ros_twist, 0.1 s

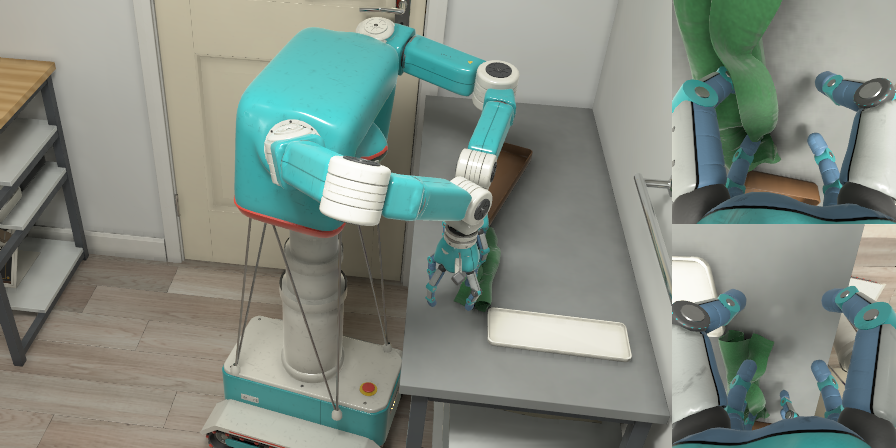R 381 -283 87, -2 0 -100, -83 55 2, 81, tips 0 -48 123, 47 0 123, 0 47 123, -47 0 123. L 372 -91 37, -1 2 -100, -55 -83 -1, 70, tips 0 41 123, 41 0 123, 0 -41 123, -42 0 123. Base. Camera 514 -1454 1114, -24 76 -60, 95 32 2

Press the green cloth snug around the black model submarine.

right_twist: {linear: {x: 0.000, y: 0.000, z: 0.000}, angular: {x: 0.00, y: 0.00, z: 0.00}}
right_gripper: {position: 0.082}
right_thumb: {thumb_x: 0.000, thumb_y: 0.000, thumb_z: 0.000}
right_index: {index_x: 0.000, index_y: 0.000, index_z: 0.000}
right_middle: {middle_x: 0.000, middle_y: 0.000, middle_z: 0.000}
right_ring: {ring_x: 0.000, ring_y: 0.000, ring_z: 0.000}
left_twist: {linear: {x: -0.034, y: 0.009, z: -0.046}, angular: {x: 0.00, y: 0.00, z: 0.00}}
left_gripper: {position: 0.070}
left_thumb: {thumb_x: 0.000, thumb_y: 0.000, thumb_z: 0.000}
left_index: {index_x: 0.000, index_y: 0.000, index_z: 0.000}
left_middle: {middle_x: 0.000, middle_y: 0.000, middle_z: 0.000}
left_ring: {ring_x: 0.000, ring_y: 0.000, ring_z: 0.000}
cmd_vel: {linear: {x: 0.000, y: 0.000}, angular: {z: 0.00}}
